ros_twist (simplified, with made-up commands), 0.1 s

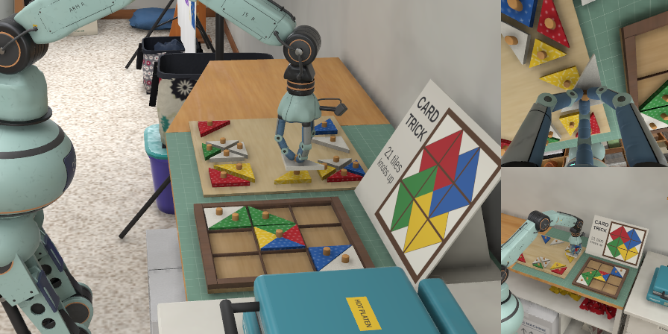R 600 -209 84, 0 0 -100, -74 -67 0, 8, tips 0 -11 146, 11 7 146, -10 6 146. Base. Camera 242 -1875 842, 14 90 -42, 99 -14 2

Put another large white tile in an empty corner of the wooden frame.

twist: {linear: {x: -0.135, y: -0.248, z: 0.003}, angular: {x: 0.00, y: 0.00, z: 0.00}}
gripper: {position: 0.000}
thumb: {thumb_x: 0.000, thumb_y: 0.000, thumb_z: 0.000}
index: {index_x: 0.000, index_y: 0.000, index_z: 0.000}
middle: {middle_x: 0.000, middle_y: 0.000, middle_z: 0.000}
cmd_vel: {linear: {x: 0.000, y: 0.000}, angular: {z: 0.00}}
